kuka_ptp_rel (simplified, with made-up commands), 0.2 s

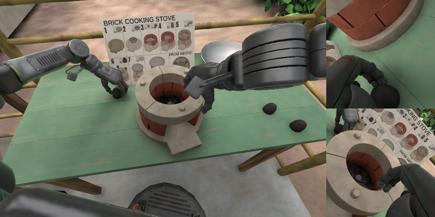R joints 130 32 -111 131 75 -54 74, 366 -19 1019, 1 -1 -100, 82 57 1, 62, tips 15 8 124, 23 85 126, 6 85 125, -10 40 62, -21 39 56. L joints 80 57 -91 73 125 -66 -83, 498 320 822, 0 -1 -100, -7 100 -1, 40, tips 15 -17 125, 24 -71 126, 7 -71 126, -10 -40 66, -22 -39 60. Torso joints 263. Base. Head 11 52. Camera 97 18 1342, 56 12 -82, 20 -98 -1

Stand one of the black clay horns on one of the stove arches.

R: PTP_REL {A1 -0.13, A2 11.05, A3 -2.02, A4 -0.44, A5 5.38, A6 2.16, A7 -17.16}
R: GRIP(61.4)
R: SET_ring({ring_x 0.0, ring_y 0.0, ring_z 1.1})
R: SET_little({little_x -0.1, little_y -0.7, little_z 1.1})
L: PTP_REL {A1 -0.04, A2 -0.03, A3 0.02, A4 -0.17, A5 0.08, A6 -0.07, A7 -0.15}
L: GRIP(24.5)
L: SET_thumb({thumb_x 0.0, thumb_y -6.3, thumb_z -0.8})
L: SET_index({index_x -0.9, index_y 0.0, index_z -0.8})
L: SET_middle({middle_x -1.0, middle_y 4.2, middle_z -0.8})
